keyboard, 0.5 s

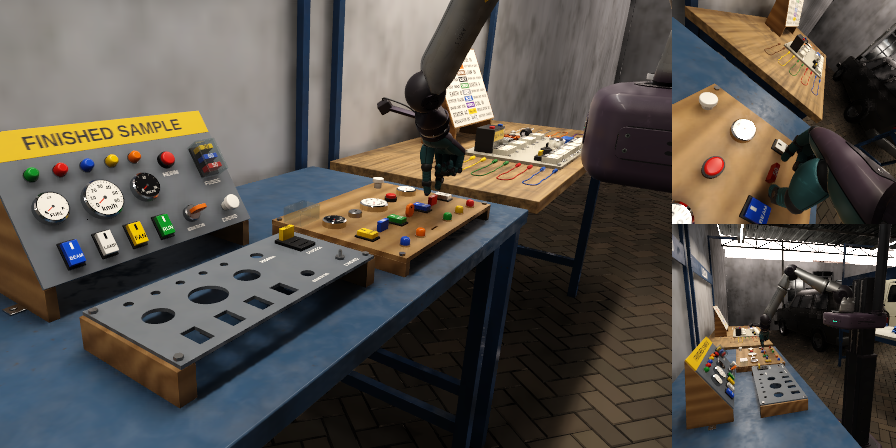R 222 293 1101, 0 100 -1, 58 1 82, 22, tips 15 21 125, 15 73 125, 7 43 74, -10 40 66, -22 39 59. Base. Camera 335, 1 33 94, 100 -4 0

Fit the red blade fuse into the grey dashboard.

> d1 f9
